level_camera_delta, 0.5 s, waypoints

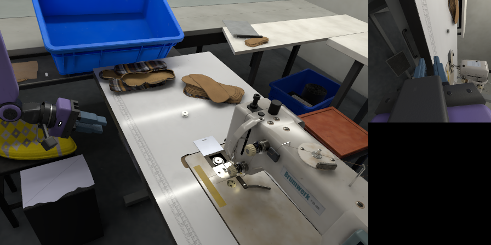R -191 516 569, 82 45 34, 42 -89 16, 20. Camera 644, 6 65 76, 100 -10 0

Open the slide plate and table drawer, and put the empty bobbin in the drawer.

R511588519506490484500
